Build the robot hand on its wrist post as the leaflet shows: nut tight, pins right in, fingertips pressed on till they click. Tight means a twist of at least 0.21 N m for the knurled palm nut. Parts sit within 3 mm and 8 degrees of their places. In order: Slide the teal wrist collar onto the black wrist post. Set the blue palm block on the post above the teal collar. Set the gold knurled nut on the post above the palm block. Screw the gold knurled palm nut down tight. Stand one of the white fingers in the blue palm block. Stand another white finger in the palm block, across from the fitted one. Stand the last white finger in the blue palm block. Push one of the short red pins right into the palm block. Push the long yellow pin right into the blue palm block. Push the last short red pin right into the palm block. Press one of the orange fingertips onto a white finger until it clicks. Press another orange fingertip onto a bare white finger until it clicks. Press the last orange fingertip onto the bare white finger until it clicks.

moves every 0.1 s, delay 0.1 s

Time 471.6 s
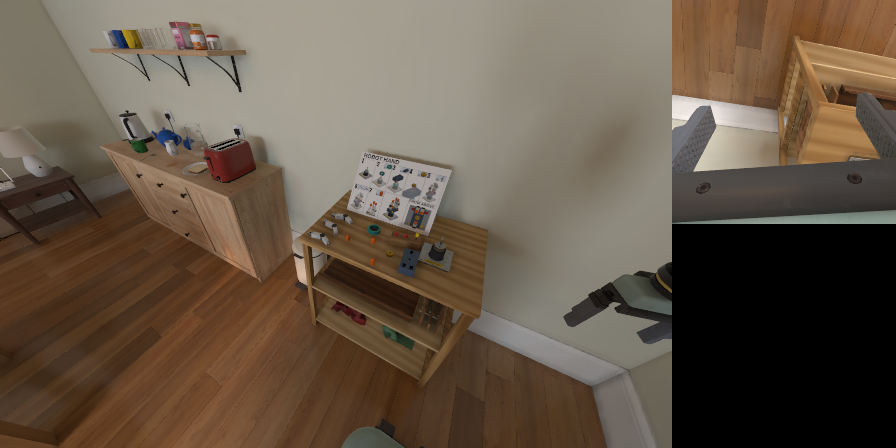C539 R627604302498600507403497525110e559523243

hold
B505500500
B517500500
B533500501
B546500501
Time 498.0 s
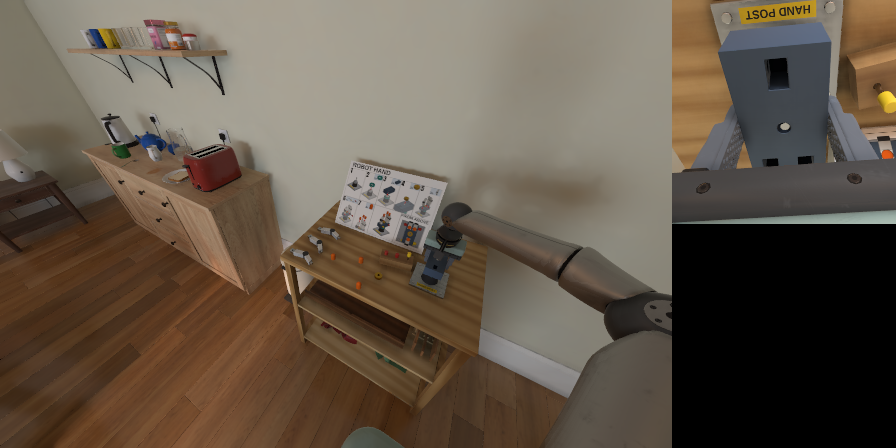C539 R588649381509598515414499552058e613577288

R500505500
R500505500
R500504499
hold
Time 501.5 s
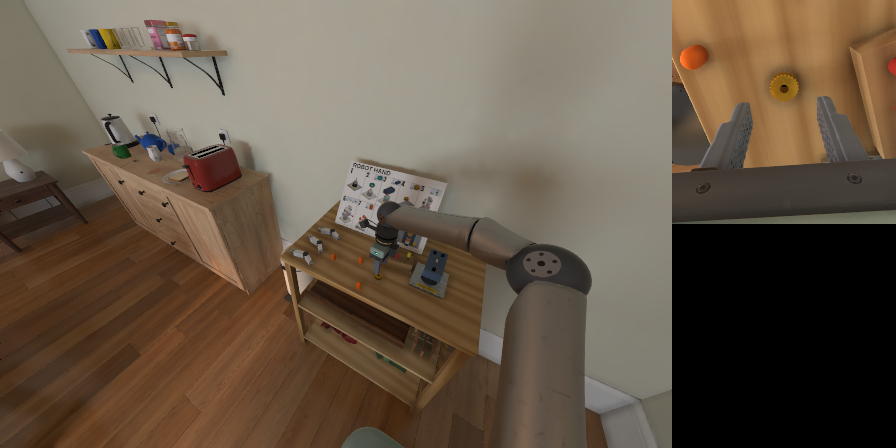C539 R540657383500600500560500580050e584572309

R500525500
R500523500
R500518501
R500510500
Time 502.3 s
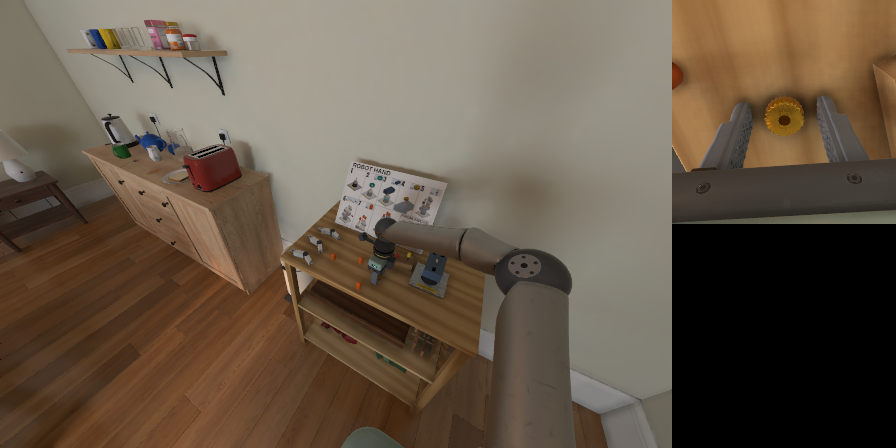C539 R540670383500600500560500580048e584578312

R500500500500500500468
hold
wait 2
R500490500
R501480500e502493495
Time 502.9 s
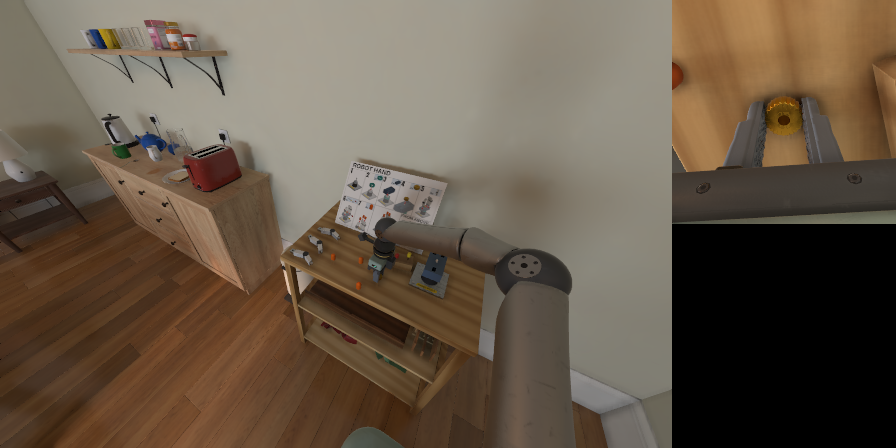C539 R540670383500600500560500580027e584577311

R507472500500497500500e506490492
R515467501500493499500e508488489
R524463500500489499500
R533463500500486500500
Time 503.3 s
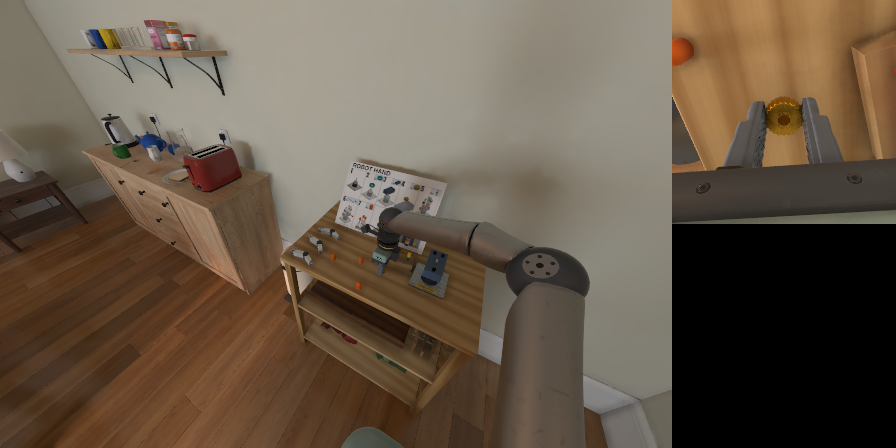C539 R545656383500600500554500584027e588572306

R540465499500484500500
R542469498500484500500
R544473496500485500500
R547478495499485500500e521499483
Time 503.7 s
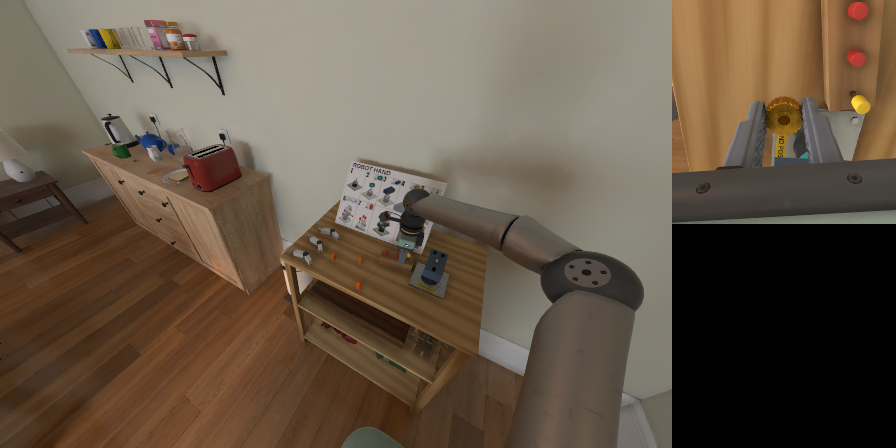C539 R560643383500600500534500594027e594568300

R549482495499484500500e521503485
R547487495499483500500e518504486
R534495497500483500500e514506491
R520503500501484500500
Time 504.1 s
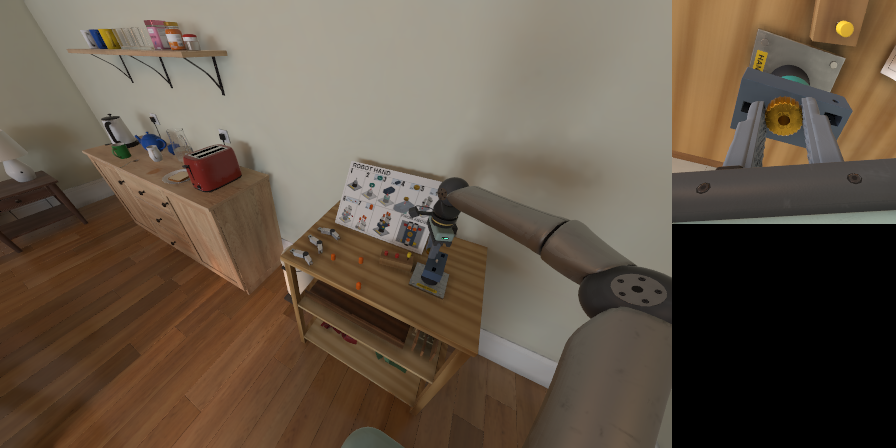C539 R581634380500600499510501599027e603569293

R509511500500488500500
R503515500500493500500
R500510501
hold
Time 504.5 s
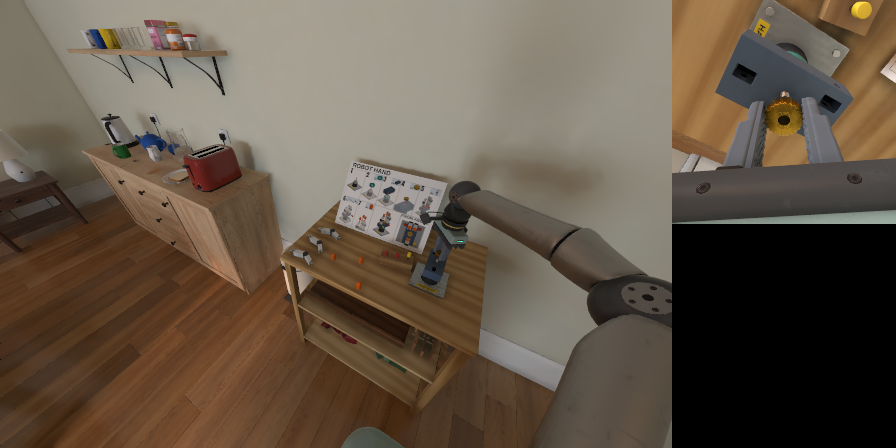C539 R587638380500600500491500600027e606572292

R499500500
hold
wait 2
R500501500
R500503500
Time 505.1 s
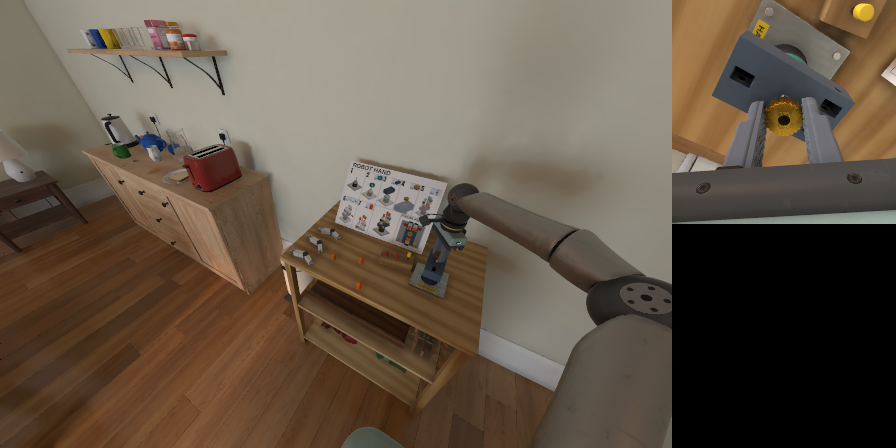C539 R587639380500600500491500600027e606572292

R500504500
R500504500
R500504500
R500505500
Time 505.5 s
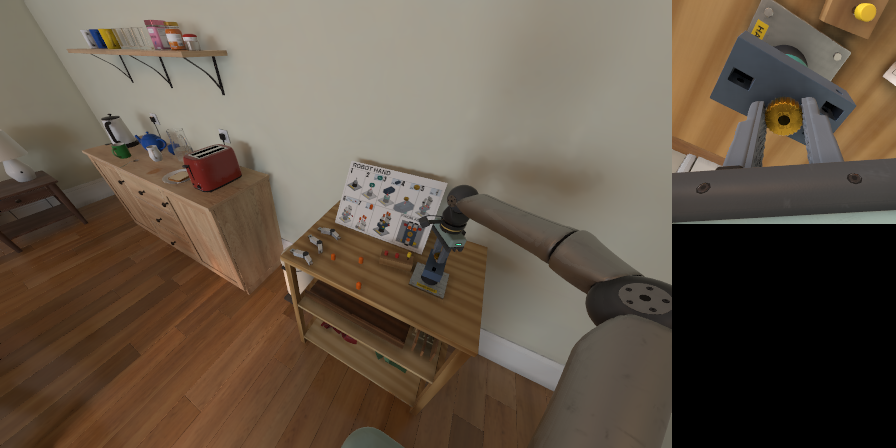C539 R587641380500600500491500600027e606573292

R500505500
R500504500
R500503500
hold
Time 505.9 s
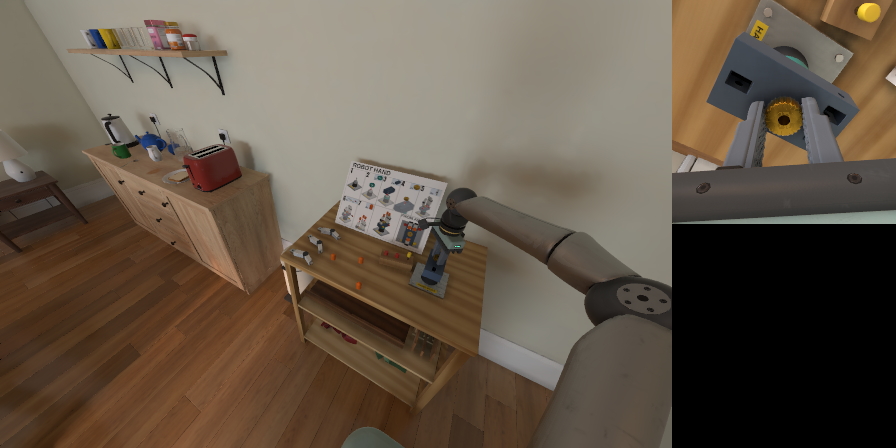C539 R587643380500600500491500600027e607573293

hold
R500501500500505500500
R500501500500514500500
R500501500500531500500e497495500
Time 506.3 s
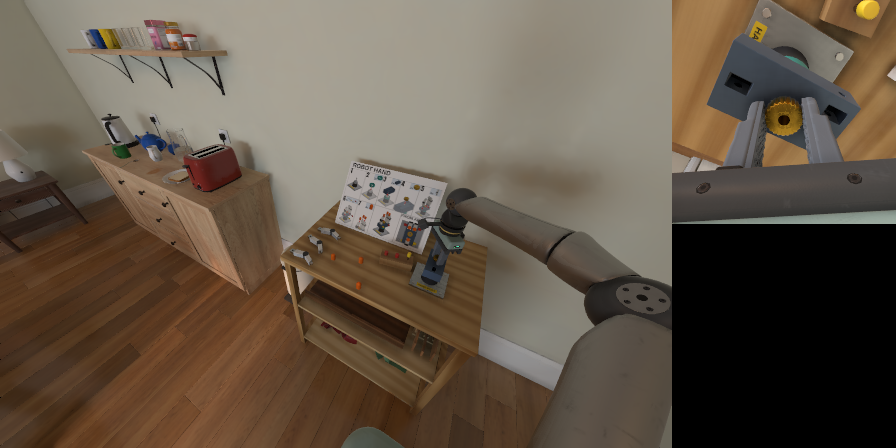C539 R587643380500600500497500600027e606573293

R500502500500546500500
R500502500500552500500
R500502500500554500500e491490500
R500502500500554500500
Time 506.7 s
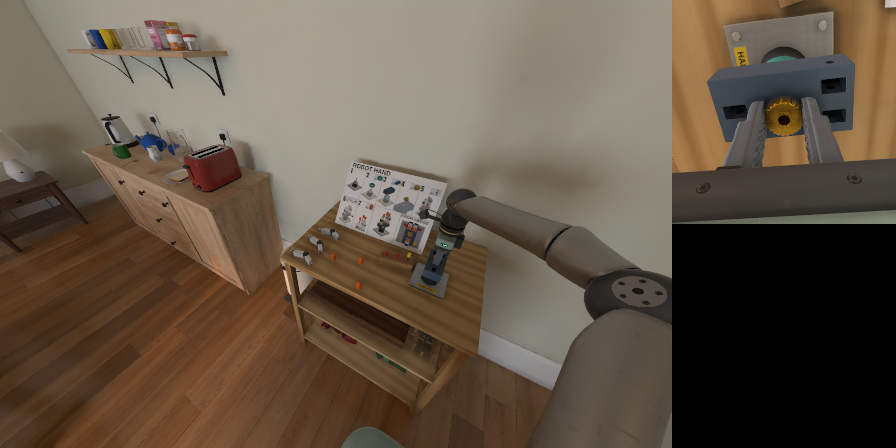C539 R587643380500600500562500578027e603569293

R500501500499554500500
R500502500499554500500e488490502
R500501500500553500500
R500501499500553500500
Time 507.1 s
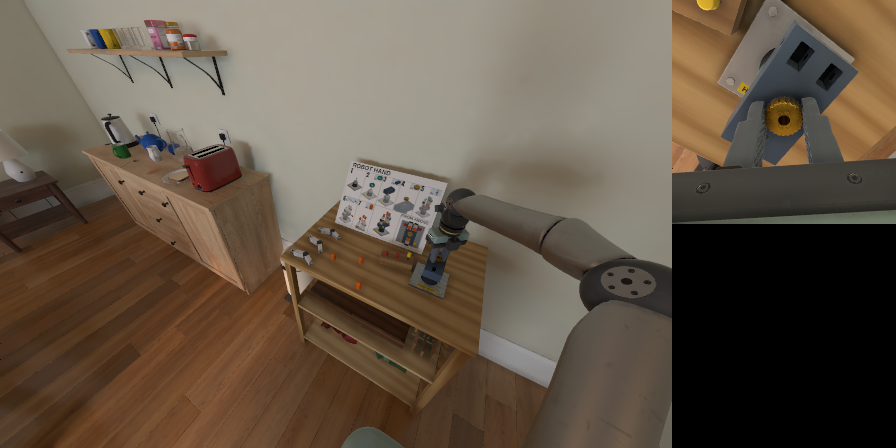C539 R587643380500600500600500496027e597563293

R499501499499554500500e488491502
R499501500499554500500
R499501500500553500500
R499501500500553500500e488492501
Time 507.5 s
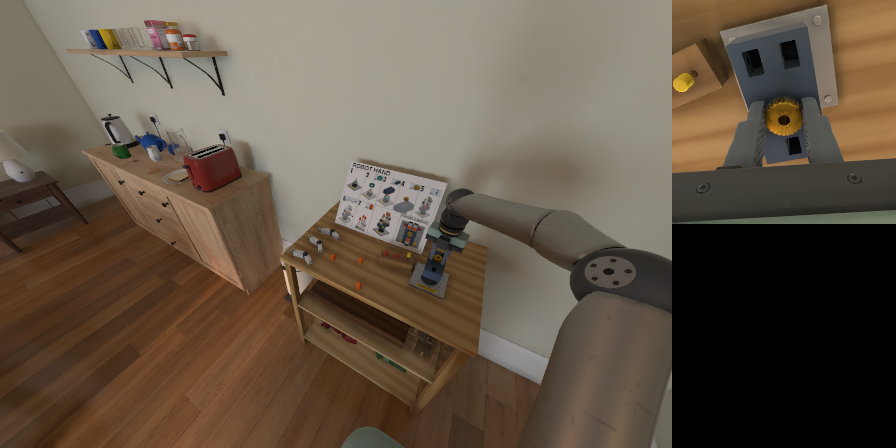C539 R587643380500600500564500423027e591559294

R499501500500554500500
R499501500500554500500
R499501500500553500500
R499501500500553500500e488495502
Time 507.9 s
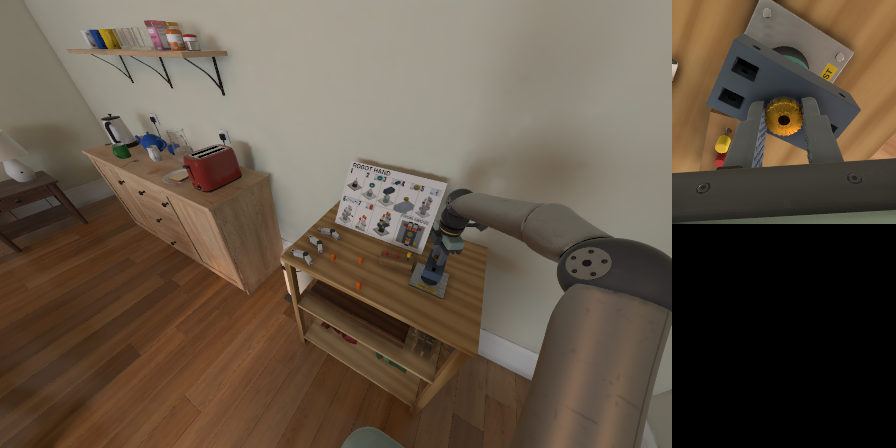C539 R587643380500600500486500401027e585555295

R499501500500554500500
R499501500500554501500
R499501500500553500500
R499501500500553500500e487497503
